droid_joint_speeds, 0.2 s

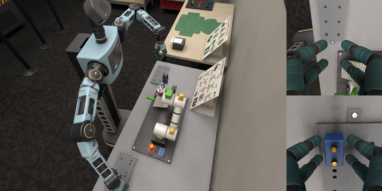R joints 53 81 -117 61 -52 34 -29, 249 -637 778, 0 0 -100, -99 17 0, 40, tips 19 -28 131, 19 28 131, -19 28 131, -19 -28 131. L joints 83 88 -95 130 -98 81 33, 349 329 1014, 1 0 -100, 99 -16 0, 21, tips 18 19 131, 19 -18 131, -19 -18 131, -19 18 131. Torso joints 803. Base. Camera 486 -736 1896, -17 58 -80, 98 21 -6

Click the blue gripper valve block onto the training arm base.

[0.00, 0.00, 0.00, 0.00, 0.00, 0.00, 0.00, 0.82, 0.000, 0.060, 0.000, 0.000, -0.066, 0.000, 0.000, -0.059, 0.000, 0.000, 0.061, 0.000, 0.00, 0.00, 0.00, 0.00, 0.00, 0.00, 0.00, 0.82, 0.000, 0.000, 0.000, 0.000, 0.000, 0.000, 0.000, 0.000, 0.000, 0.000, 0.000, 0.000, 0.000, 0.000, 0.000, 0.00]
